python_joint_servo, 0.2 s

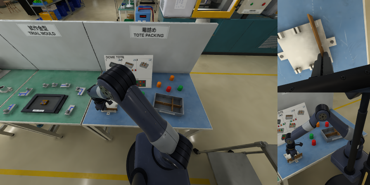R joints -57 53 75 0 52 147, 345 438 38, 0 0 -100, -100 0 0, 2. Torso joints 497. Base. Camera 14 158 713, 59 2 -80, 3 -100 0
arm.servo_j([-0.991, 0.933, 1.304, 0.008, 0.903, 2.560])
arm.gripper.move(0.002)
torso.move(0.497)
base.move(0.000, 0.000, 0.000)

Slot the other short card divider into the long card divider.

arm.servo_j([-0.988, 0.898, 1.301, 0.006, 0.940, 2.551])
arm.gripper.move(0.000)
